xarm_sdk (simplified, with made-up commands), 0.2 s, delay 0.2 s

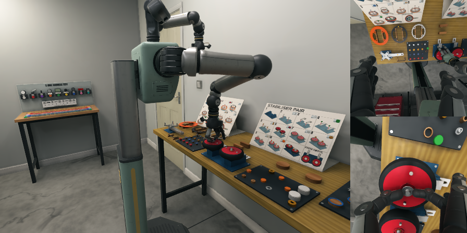R 356 -93 84, 1 0 -100, 91 41 1, 16, tips 0 -19 129, 23 91 139, 0 14 131, -23 82 143. L 431 225 528, 0 0 -100, 0 -100 0, 126, tips 0 76 145, 23 -74 147, 0 -74 147, -23 -74 147. Base. Camera -208 -980 495, 34 91 -24, 93 -36 -3
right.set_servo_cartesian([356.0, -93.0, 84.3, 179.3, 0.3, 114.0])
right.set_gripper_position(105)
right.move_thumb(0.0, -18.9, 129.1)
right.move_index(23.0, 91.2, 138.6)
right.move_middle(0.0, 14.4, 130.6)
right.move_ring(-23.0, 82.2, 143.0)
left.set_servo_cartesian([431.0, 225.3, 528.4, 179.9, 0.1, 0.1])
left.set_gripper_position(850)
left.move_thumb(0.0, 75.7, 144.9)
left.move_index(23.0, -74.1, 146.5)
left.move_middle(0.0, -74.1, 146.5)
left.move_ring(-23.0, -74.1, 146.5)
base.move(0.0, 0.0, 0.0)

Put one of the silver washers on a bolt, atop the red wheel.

right.set_servo_cartesian([355.7, -92.7, 83.5, 179.3, 0.2, 114.0])
right.set_gripper_position(117)
right.move_thumb(0.0, -19.9, 129.1)
right.move_index(23.0, 91.4, 138.7)
right.move_middle(0.0, 15.4, 130.7)
right.move_ring(-23.0, 82.9, 142.5)
left.set_servo_cartesian([430.9, 225.5, 528.4, 180.0, 0.1, 0.1])
base.move(0.1, 0.1, 0.0)
